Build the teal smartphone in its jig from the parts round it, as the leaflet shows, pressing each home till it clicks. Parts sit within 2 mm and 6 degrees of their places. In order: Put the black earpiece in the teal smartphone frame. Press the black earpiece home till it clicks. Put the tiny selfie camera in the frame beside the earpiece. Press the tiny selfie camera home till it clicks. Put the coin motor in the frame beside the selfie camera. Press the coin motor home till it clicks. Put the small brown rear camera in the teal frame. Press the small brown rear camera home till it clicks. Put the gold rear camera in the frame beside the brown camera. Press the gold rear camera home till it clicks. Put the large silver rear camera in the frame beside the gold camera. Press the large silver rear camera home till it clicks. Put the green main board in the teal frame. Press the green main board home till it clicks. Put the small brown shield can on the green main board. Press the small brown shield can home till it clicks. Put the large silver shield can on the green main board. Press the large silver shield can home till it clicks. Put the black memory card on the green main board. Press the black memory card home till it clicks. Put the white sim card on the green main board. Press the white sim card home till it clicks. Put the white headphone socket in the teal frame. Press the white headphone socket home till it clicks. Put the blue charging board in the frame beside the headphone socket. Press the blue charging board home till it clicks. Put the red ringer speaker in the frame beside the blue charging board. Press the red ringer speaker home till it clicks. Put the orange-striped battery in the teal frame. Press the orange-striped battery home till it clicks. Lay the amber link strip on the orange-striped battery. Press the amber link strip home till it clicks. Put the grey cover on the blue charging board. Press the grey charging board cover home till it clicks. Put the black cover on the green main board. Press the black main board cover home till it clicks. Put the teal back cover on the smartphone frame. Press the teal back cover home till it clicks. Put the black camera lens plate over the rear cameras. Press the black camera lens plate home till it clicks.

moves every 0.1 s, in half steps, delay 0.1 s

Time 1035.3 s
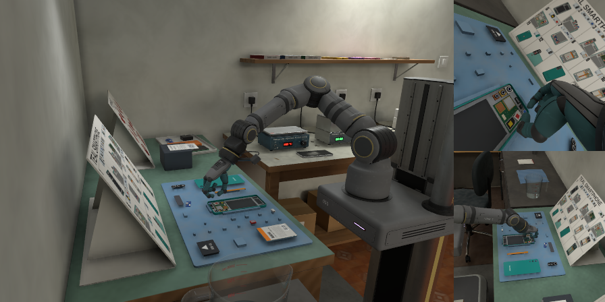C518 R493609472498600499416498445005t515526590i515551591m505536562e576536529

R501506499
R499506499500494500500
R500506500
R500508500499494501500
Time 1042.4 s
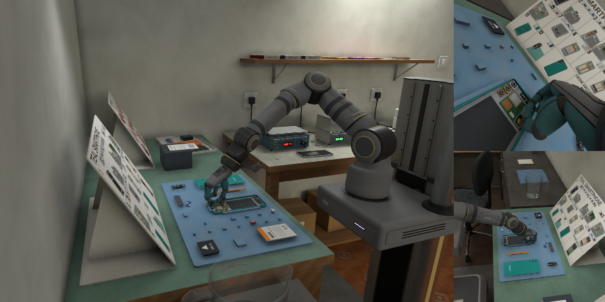C518 R494614472497600498412497452000t515533590i516542592m505536558e576533525

R500502500500518500500e501470467
R500502500500536500500
R501500501500550500500e503432409
R501500501500554500500t500502499
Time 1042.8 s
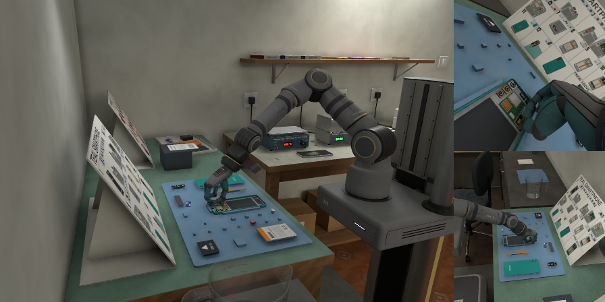C518 R494614472497600499409497459000t515533590i516542591m505536558e576529521

R499500501500542500500
R499498501t500503499
R499496501
R499492501
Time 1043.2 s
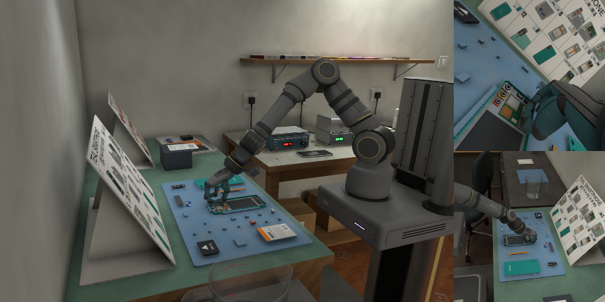C518 R494614472497600499402497482000t514533590i516542591m505536558e576522510

R497484508
R496478516
R496480516
hold
